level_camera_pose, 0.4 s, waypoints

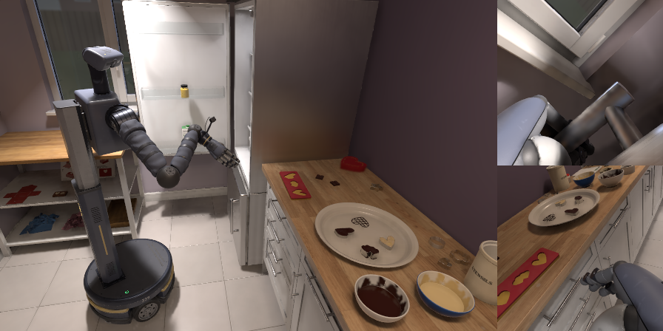R -67 612 1305, 65 64 40, 45 9 -89, 96, tips 15 -12 123, 21 106 124, 4 106 125, -13 107 122, -28 104 102. L -751 681 2175, 97 14 18, 18 1 -98, 0, tips 14 -51 119, 22 -52 126, 4 -45 122, -11 -42 119, -28 -54 109. Base. Camera 764, 1 45 89, 100 -2 0
R483653576565564540545509411096t500500500i500500500m500500500r500500500l500500500 L312670794597514518518501402000t500500500i500500500m500500500r500500500l500500500 B500500500

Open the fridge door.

R483653576566564540545509411096 L310671803597514519520500402000t508464472i496533481m502508495l500502499
